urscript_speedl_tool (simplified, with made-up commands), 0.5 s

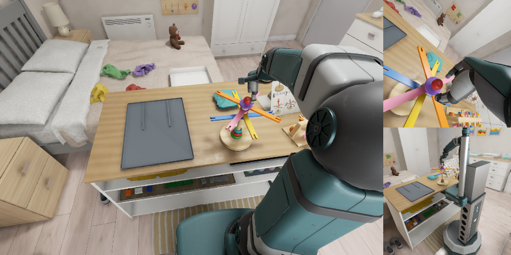R 239 444 543, 10 100 0, 5 0 100, 33, tips 15 14 125, 15 80 125, 6 44 74. Base. Head -5 50. Camera 1525, 0 77 64, 100 0 0

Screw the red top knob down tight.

speedl(in_tool([0.010, 0.008, 0.043, -0.02, -0.13, -0.18]), a=5)
rq_move(167)
set_thumb([0.000, 0.000, 0.000])
set_index([0.000, 0.000, 0.000])
set_middle([0.000, 0.000, 0.000])
set_base([0.000, 0.000, 0.000])
set_head([0.00, 0.00])
